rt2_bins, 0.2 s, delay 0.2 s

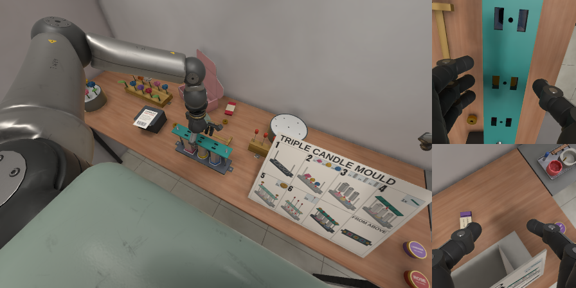R 602 -378 1133, 48 -33 -81, -49 -87 6, 52, tips 0 -36 145, 23 103 129, 0 34 146, -23 103 129. L 466 298 928, 1 0 -100, -100 1 -1, 68, tips 0 43 145, 23 -42 147, 0 -42 147, -23 -42 147. Base. Head 29 56. Camera 118 34 1533, 49 27 -83, 48 -88 0

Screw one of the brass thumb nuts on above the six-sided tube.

0 128 128 128 128 128 128 148 128 128 128 128 128 128 128 128 128 128 128 128 128 128 136 128 128 128 117 128 128 128 128 128 128 128 128 128 128 128 128 128 128 128 128 128
